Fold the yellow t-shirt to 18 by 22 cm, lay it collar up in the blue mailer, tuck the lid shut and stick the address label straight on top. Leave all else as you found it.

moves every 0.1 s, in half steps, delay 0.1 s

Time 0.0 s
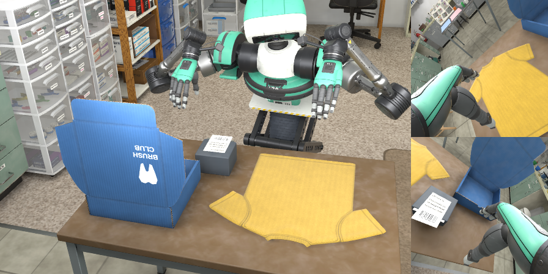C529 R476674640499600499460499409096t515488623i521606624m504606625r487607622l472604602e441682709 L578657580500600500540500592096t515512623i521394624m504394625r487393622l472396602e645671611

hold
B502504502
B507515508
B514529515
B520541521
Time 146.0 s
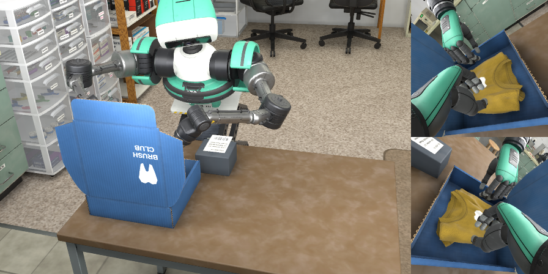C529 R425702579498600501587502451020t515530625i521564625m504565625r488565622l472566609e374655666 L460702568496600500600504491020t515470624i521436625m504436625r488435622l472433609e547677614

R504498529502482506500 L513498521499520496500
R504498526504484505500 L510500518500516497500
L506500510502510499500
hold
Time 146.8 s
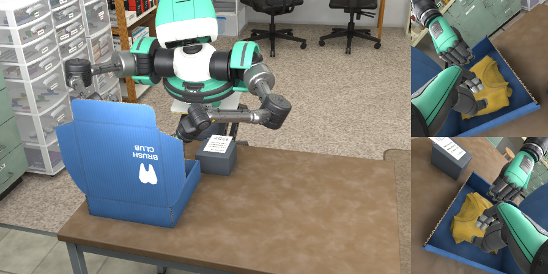C529 R425702585493600503593507464020t515529625i521564625m504565625r488565622l472566609e373655667 L463702573499600500597501475020t515470624i521436625m504436625r488435622l472433609e547677614

R522498492496508493500t500486500i500514500m500514500r500514500l500514500
R528500489496510490500t500483500i500517500m500516500r500515500l500515500e502498499
R528500489495512488500t500482500i500517500m500517500r500517500l500514500
R523500490494514490500t500482500i500518500m500517500r500517500l501513498
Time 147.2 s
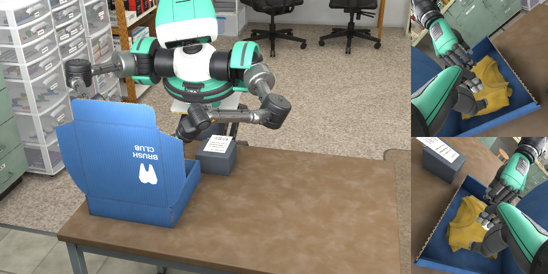C529 R430702583499600501591501459052t515514625i521581625m504581625r488580622l472583609e374655666 L463702573499600500597501475020t515470624i521436625m504436625r488435622l472433609e547677614

R519502494494514487500t500482499i500517500m500518500r500517499l500513496
R510502496494516487500t500483498i500513500m500517500r500515499l500513494
R503502497491518487500t500488498
R496506498491518487500i500505499m500506500r500506500l499507496
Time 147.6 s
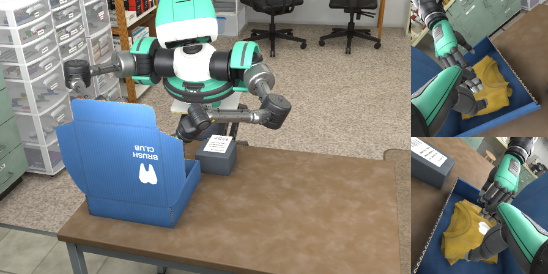C529 R434702582508600496586491449096t515492624i521602625m504603625r487601621l473599605e372657668 L463702573499600500597501475020t515470624i521436625m504436625r488435622l472433609e547677614

R493510501491518487500r500504500l499504498
R490514501492516488500i500503499
R491518502493510492500
R494528502497506497500
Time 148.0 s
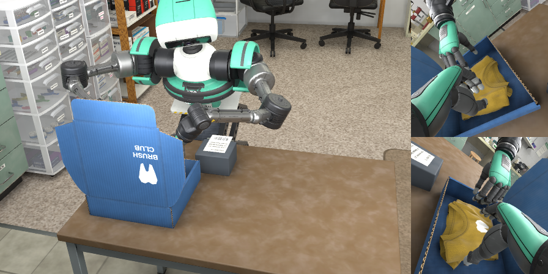C529 R433705581516598488578480440096t515488623i521605624m504606626r487607621l472604603e367659673 L463702573499600500597501475020t515470624i521436625m504436625r488435622l472433609e547677614

R497538503
R500544503e500512500
R500542503
R500524503
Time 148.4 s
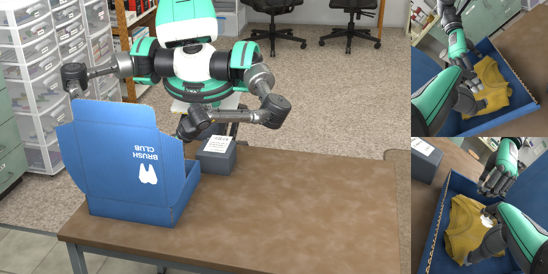C529 R432713582516598487577480439096t515488623i521606624m504606626r487607621l472604602e366663675 L463702573499600500597501475020t515470624i521436625m504436625r488435622l472433609e547677614

hold
hold
hold
R500498500
hold
hold
R500498500
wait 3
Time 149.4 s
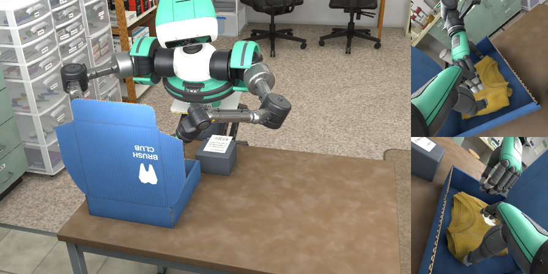C529 R432715582516598487577480439096t515488623i521606624m504606626r487607621l472604602e366664675 L463702573499600500597501475020t515470624i521436625m504436625r488435622l472433609e547677614

R500500500
R500504500
R499506498
R499508498
R499510498
R498510501
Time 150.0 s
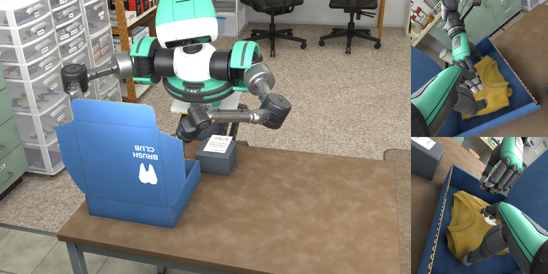C529 R432716581516598487577480439096t515488623i521606624m504606626r487607621l472604602e367664674 L463702573499600500597501475020t515470624i521436625m504436625r488435622l472433609e547677614

R498510501
R500508500
R500506500
hold
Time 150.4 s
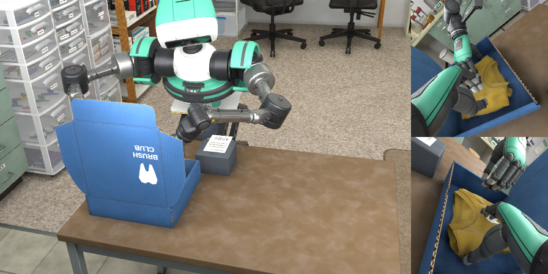C529 R432718581516598487577479439096t515488623i521606624m504606626r487607621l472604602e367665674 L463702573499600500597501475020t515470624i521436625m504436625r488435622l472433609e547677614

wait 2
R501500502
R503502503
R503504503
R504502505499500498500
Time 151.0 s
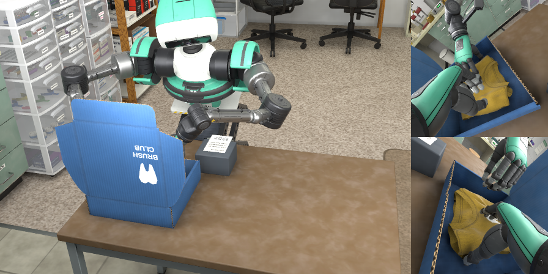C529 R432719582516598487577480439096t515488623i521606624m504606626r487607621l472604602e367666674 L463702573499600500597501475020t515470624i521436625m504436625r488435622l472433609e547677614

R507498505497502497500
R510496505497504497500
R510498505497504497500
R508498506499504498500
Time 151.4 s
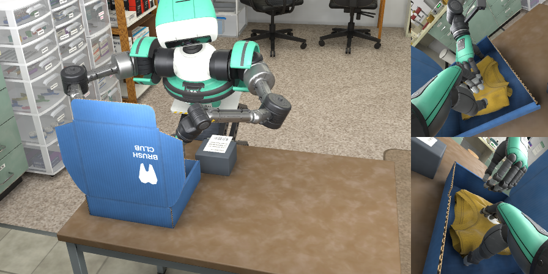C529 R433719582517597486576478439096t515487623i521606624m504606626r487607621l472604602e366666675 L463702573499600500597501475020t515470624i521436625m504436625r488435622l472433609e547677614

R508500506
R509498508499502498500
R512498508
R509500508500500500500
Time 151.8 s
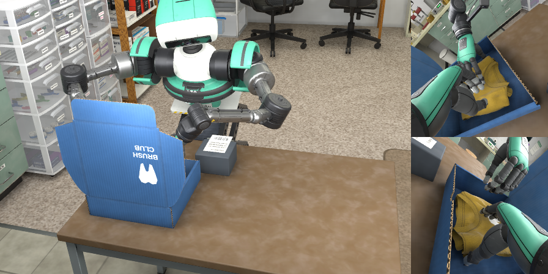C529 R435719584518597485574476437096t515487623i521606624m504606626r487607621l472604602e365665676 L463702573499600500597501475020t515470624i521436625m504436625r488435622l472433609e547677614

R509500508
R509500508
R507498505
hold
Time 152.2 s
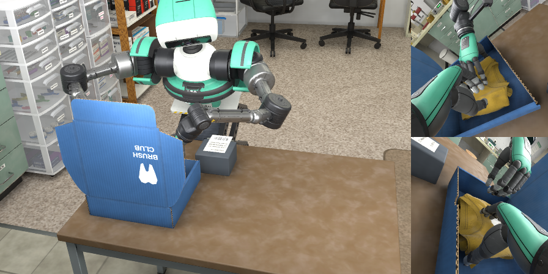C529 R437719585518597485574476437096t515487623i521606624m504606626r487607621l472604602e365665676 L463702573499600500597501475020t515470624i521436625m504436625r488435622l472433609e547677614

hold
R495478504e497486505
R488456505e492478512
R483442504e492476515
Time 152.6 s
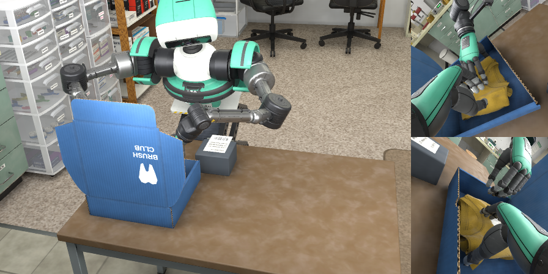C529 R437718585518597485574476437096t515487623i521606624m504606626r487607621l472604602e365664677 L463702573499600500597501475020t515470624i521436625m504436625r488435622l472433609e547677614

R481442506502502499500
R479436500502510493500
R479434497505516488500
R474434494507522483500
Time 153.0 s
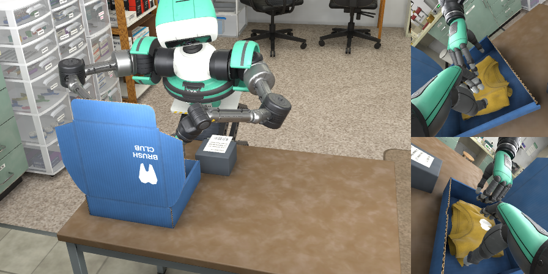C529 R433705586520597484572475435096t515487623i521606624m504606626r487607621l472604602e363659680 L463702573499600500597501475020t515470624i521436625m504436625r488435622l472433609e547677614

R471436491508526482500
R465442493508526482500e490480525
R461448494507524483500e491480523
R456454495507524483500
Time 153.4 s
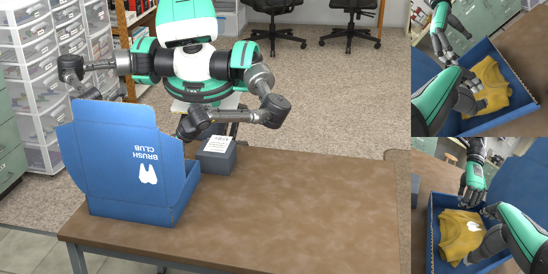C529 R427692584529595485556471422096t515487623i521606624m504606626r487607621l472604602e361656684 L463702573499600500597501475020t515470624i521436625m504436625r488435622l472433609e547677614

R452454496507524483500
R448460498507524483500
R444460496506526482500
R444460493506526482500
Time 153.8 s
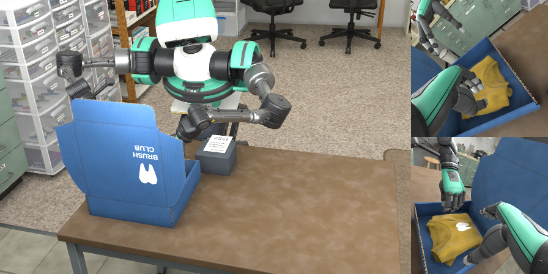C529 R418682583538591484537469412096t515487623i521606624m504606626r487607621l472604602e359654690 L463702573499600500597501475020t515470624i521436625m504436625r488435622l472433609e547677614

R445460495508526482500
R448460492508526482500
R447458490508526482500e497486515
R448456489507526483500e499484511
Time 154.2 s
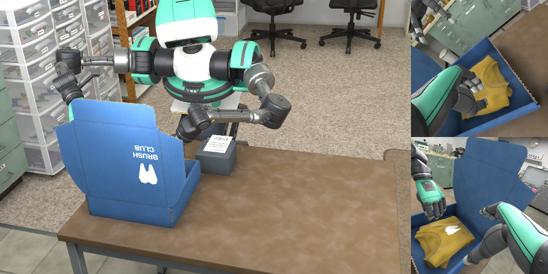C529 R406674582547586480515470406096t515487623i521606624m504606626r487607621l472604602e358653694 L463702573499600500597501475020t515470624i521436625m504436625r488435622l472433609e547677614

R446456489507526481500e499486508
R446458486507526481500
R447458485507526483500
R453458482507526483500
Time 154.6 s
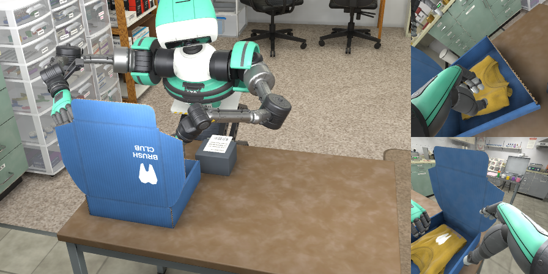C529 R395665579554580475493475403096t515487623i521606624m504606626r487607621l472604602e358650696 L463702573499600500597501475020t515470624i521436625m504436625r488435622l472433609e547677614

R457460481507524483500
R465462478507524483500
R471464472507524483500
R480466467505522485500
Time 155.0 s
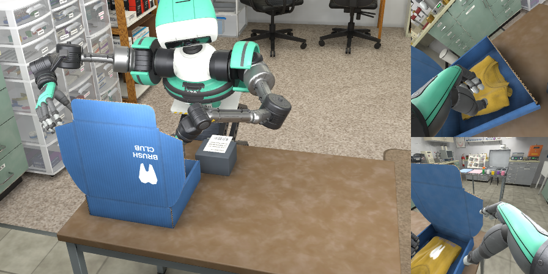C529 R386656574559575469473482405096t515487623i521606624m504606626r487607621l472604602e359648694 L463702573499600500597501475020t515470624i521436625m504436625r488435622l472433609e547677614

R484468466505522485500
R490470464507522486500
R493472461507520486500e524470466
R496474459505520488500e525474468
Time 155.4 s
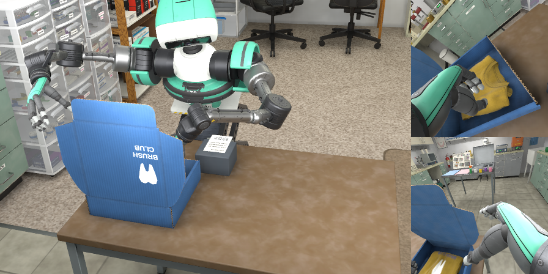C529 R382649567561570463456490410096t515487623i521606624m504606626r487607621l472604602e362644688 L463702573499600500597501475020t515470624i521436625m504436625r488435622l472433609e547677614

R497476460504518489500e525478465
R500480460504516489500e527482464
R501482465504516489500e525486471
R503488479
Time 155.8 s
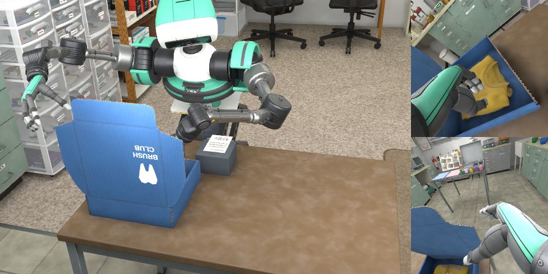C529 R382644558562566457445498417096t515487623i521606624m504606626r487607621l472604602e368639681 L463702573499600500597501475020t515470624i521436625m504436625r488435622l472433609e547677614

hold
hold
R498500501
L498498501t500504500i500497500m500497500r500496500l500497500
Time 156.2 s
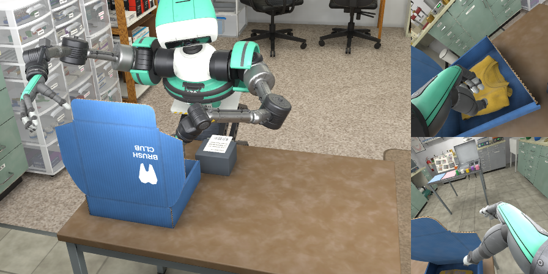C529 R382642555562564455441500419096t515487623i521606624m504606626r487607621l472604602e370638678 L463702573499600500597501475020t515470624i521436625m504436625r488435622l472433609e547677614

L491500502500496500500t500509500i500491500m500491500r500491500l500491500
L481498506500490503500t500514500i500486500m500486500r500486500l500487500
L475498508501488504500t500517500i500483500m500483500r500485500l500483500
L478498508501486507500t500518500i500483500m500483500r500483500l501486500
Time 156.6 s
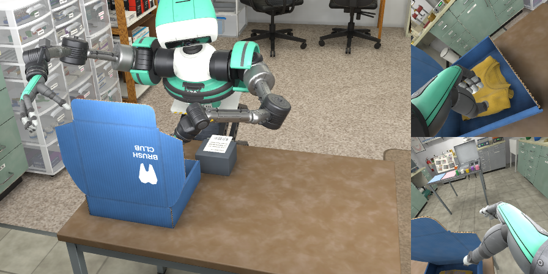C529 R382643555562564455441500419096t515487623i521606624m504606626r487607621l472604602e370638678 L461702573499600500598501479036t515479624i521427625m504427625r488427622l472425609e547677614

L478498506501486507500t500518500i500482500m500483500r500483500l501487498
L481498506502484509500t500518500i500483500m500482500r500482500l500488496e511502504
L485498505501484510500t500517499i500487500m500483500r500483500l499487494
L493500501501484510500i500493500l499489495
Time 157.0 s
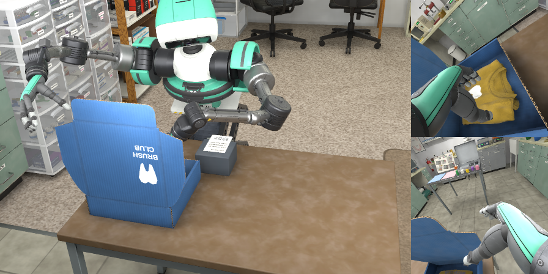C529 R382643555562564455441500419096t515487623i521606624m504606626r487607621l472604602e370638678 L456701575494600501599507489081t515501625i521404625m504405626r488405622l473406608e547678614

L499506498499482511500i500495499r500494499
L503512497500480513500
L507518496499482514500
L507524496499486511500
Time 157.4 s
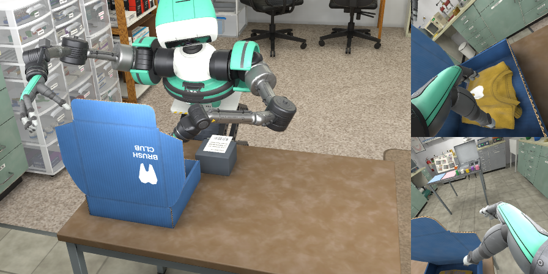C529 R382643555562564455441500419096t515487623i521606624m504606626r487607621l472604602e370638678 L455703574486599500599514502096t515512623i521395625m504394625r488394621l472396602e552681616

L506528498499490508500
L502530499
L502534499500498503500
L501534502
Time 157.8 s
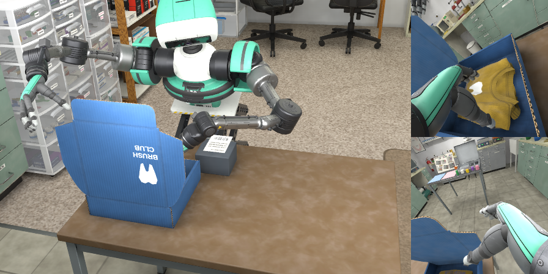C529 R382643555562564455441500419096t515487623i521606624m504606626r487607621l472604602e370638678 L456708573479598498597521510096t515512623i521395624m504394625r488393621l472396602e557685619

L501522502
hold
hold
hold
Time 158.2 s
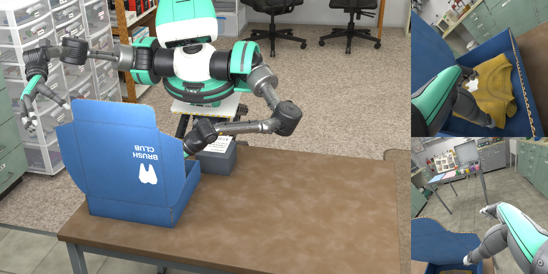C529 R382642555562564455441500419096t515487623i521606624m504606626r487607621l472604602e370638678 L456713574479598498597521510096t515512623i521395624m504394625r488393621l472396602e557687620

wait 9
L500502500
L500506500
L501510502
L501510502
L501510502
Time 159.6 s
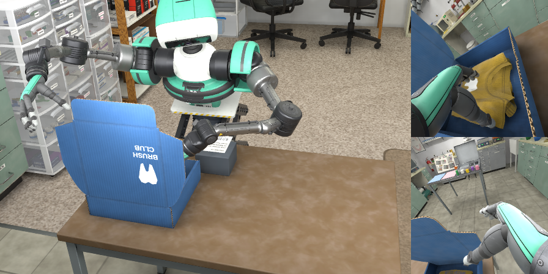C529 R382643555562564455441500419096t515487623i521606624m504606626r487607621l472604602e370638678 L456714574479598498597521510096t515512623i521395624m504394625r488393621l472396602e557688620

L498512501500500503500
L498512501
L498510501500500503500
L497508503500500503500
